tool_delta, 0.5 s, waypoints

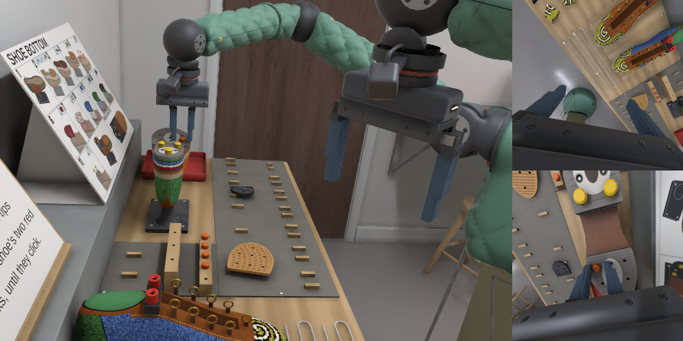R -135 354 986, 1 100 0, -99 1 -11, 25. L 157 207 461, 0 100 0, -74 0 68, 110. Camera 524, 4 40 92, 100 -10 0

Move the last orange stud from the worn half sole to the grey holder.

R500500503500500500500 L499500500500500500500
